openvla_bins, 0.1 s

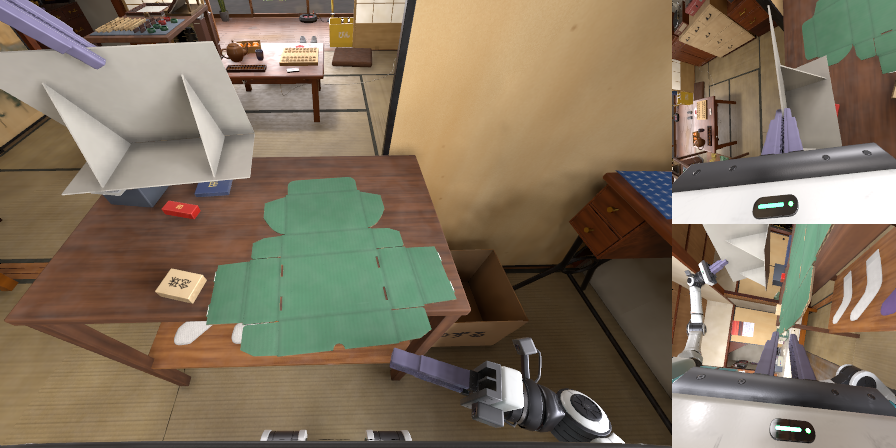R 108 234 459, -94 -20 26, 8 63 77, 20. L -403 -278 441, 36 12 93, 12 98 -17, 3. Base. Head 0 50. Camera 1276, 0 -64 -77

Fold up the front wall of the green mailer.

128 129 132 126 127 134 40 128 128 128 128 128 128 0 128 128 128 128 128
